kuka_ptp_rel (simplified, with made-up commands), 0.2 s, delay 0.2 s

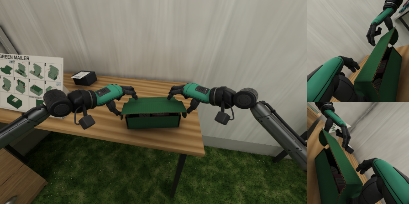R joints 46 43 -23 113 73 -50 -21, 590 -104 911, 40 36 -84, 49 69 53, 72, tips 15 3 125, 24 91 125, 6 91 125, -10 40 66, -21 39 60. L joints 54 57 -38 118 66 -37 -1, 581 106 913, 43 -33 -84, -56 63 -54, 72, tips 15 -3 124, 24 -90 125, 6 -91 125, -10 -40 66, -21 -39 59. Torso joints 149. Base. Head 0 21. Camera 206 0 1201, 81 0 -59, 0 -100 0

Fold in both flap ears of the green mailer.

R: GRIP(70.7)
L: PTP_REL {A1 0.08, A2 -0.03, A3 0.04, A4 0.09, A5 -0.07, A6 -0.14, A7 0.15}
L: GRIP(70.7)
